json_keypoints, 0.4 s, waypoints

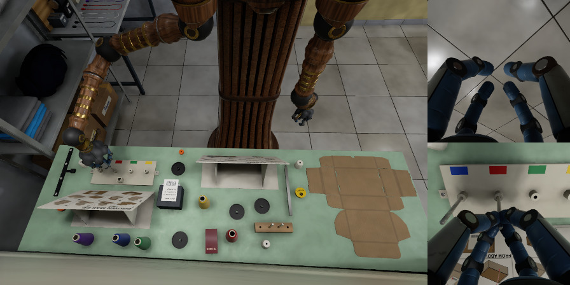R 425 -755 900, 0 0 -100, 71 71 0, 1, tips 0 -8 178, 10 0 179, 0 13 179, -10 1 179. L -178 441 426, 0 0 -100, 0 -100 0, 30, tips 0 24 178, 25 0 179, 0 -25 179, -25 0 179. Base. Camera 845 -108 1975, -46 -7 -89, -6 100 -5
{"right": {"points": [425.1, -755.6, 1019.7, 417.7, -762.5, 899.7, 432.6, -747.6, 899.8], "thumb": [0.0, -7.8, 178.3], "index": [10.3, 0.3, 178.7], "middle": [0.0, 12.9, 178.7], "ring": [-9.8, 0.7, 178.6]}, "left": {"points": [-177.7, 441.5, 545.6, -177.9, 416.7, 425.6, -177.8, 466.2, 425.6], "thumb": [0.0, 24.4, 178.4], "index": [24.6, 0.0, 178.7], "middle": [0.0, -24.7, 178.8], "ring": [-24.5, -0.1, 178.7]}, "base": [0.0, 0.0, 0.000]}

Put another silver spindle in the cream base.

{"right": {"points": [424.5, -755.5, 1006.5, 417.7, -762.1, 886.5, 431.8, -748.0, 886.5], "thumb": [0.0, 13.2, 164.2], "index": [-23.8, 4.1, 151.7], "middle": [0.8, -23.2, 150.8], "ring": [24.2, 2.5, 152.6]}, "left": {"points": [-177.7, 441.6, 545.6, -177.8, 416.3, 425.6, -177.8, 466.5, 425.5], "thumb": [0.0, 25.3, 178.3], "ring": [-24.6, -0.1, 178.7]}}
